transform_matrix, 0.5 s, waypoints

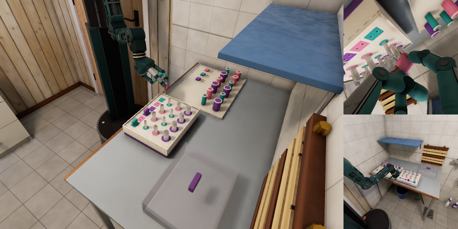R 569 62 968, 68 43 -60, 29 59 75, 34, tips 0 30 106, 19 11 153, -20 12 153. Base. Camera 1219 -283 1468, -62 39 -68, 50 87 4
matrix: -0.676 0.290 0.678 0.569 0.683 0.594 0.426 0.062 -0.279 0.750 -0.599 0.968; gripper: 0.034; thumb: 0.000 0.030 0.106; index: 0.019 0.011 0.153; middle: -0.020 0.012 0.153
base: 0.000 0.000 0.000

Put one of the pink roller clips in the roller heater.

matrix: -0.474 0.519 0.711 0.585 0.880 0.288 0.377 0.009 -0.009 0.805 -0.593 0.949; gripper: 0.019; index: 0.008 0.004 0.147; middle: -0.009 0.005 0.148
